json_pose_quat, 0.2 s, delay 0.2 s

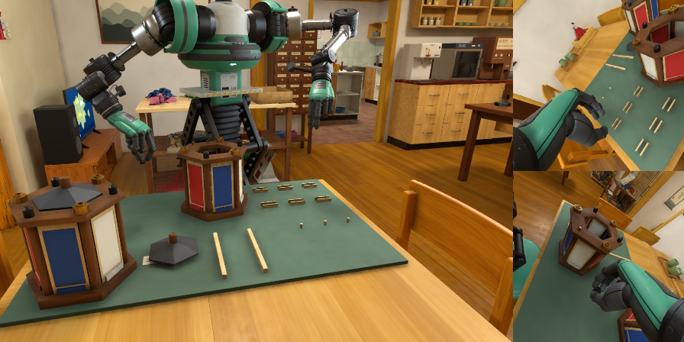R 232 -439 183, -5 2 -100, 74 67 -2, 6, tips 18 40 124, 23 61 124, 4 61 122, -10 40 66, -21 39 59. L 433 55 249, 1 0 -100, -66 75 0, 20, tips 15 -29 125, 24 -64 126, 6 -64 125, -10 -40 66, -22 -39 60. Base. Camera 1155 -735 468, -74 57 -34, 61 79 0
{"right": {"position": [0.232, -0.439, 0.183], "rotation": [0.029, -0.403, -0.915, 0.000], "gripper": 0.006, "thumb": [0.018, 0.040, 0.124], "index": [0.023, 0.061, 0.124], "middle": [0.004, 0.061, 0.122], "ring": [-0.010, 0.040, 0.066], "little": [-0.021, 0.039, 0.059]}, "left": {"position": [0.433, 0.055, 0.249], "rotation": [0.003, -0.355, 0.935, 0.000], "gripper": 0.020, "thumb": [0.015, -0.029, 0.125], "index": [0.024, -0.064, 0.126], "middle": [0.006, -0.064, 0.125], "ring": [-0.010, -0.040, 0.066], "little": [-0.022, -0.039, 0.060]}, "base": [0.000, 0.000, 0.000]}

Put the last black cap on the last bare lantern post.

{"right": {"position": [0.235, -0.394, 0.204], "rotation": [0.047, -0.266, -0.963, 0.005], "gripper": 0.000, "thumb": [0.017, 0.057, 0.117], "index": [0.022, 0.054, 0.122], "middle": [0.004, 0.052, 0.118], "ring": [-0.010, 0.041, 0.066]}, "left": {"position": [0.433, 0.055, 0.248], "gripper": 0.021, "thumb": [0.016, -0.029, 0.125], "middle": [0.006, -0.065, 0.125], "ring": [-0.010, -0.041, 0.066], "little": [-0.021, -0.039, 0.060]}}
